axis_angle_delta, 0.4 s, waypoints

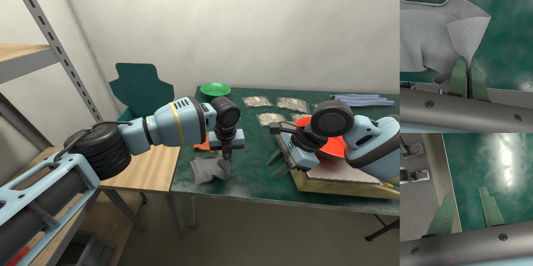R 498 -202 125, -2 29 -96, 100 4 -1, 35. L 562 -67 83, 1 -17 -98, 2 -98 17, 4. Base. Head 5 42. Camera 214 7 517, 74 6 -67, 9 -100 0

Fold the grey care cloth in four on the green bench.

right position: 0.0 0.0 0.0
left position: -0.3 3.5 0.0; rotation: -0.98 0.02 0.20 7.3; gripper: 0.4
base: 0.0 0.0 0.0
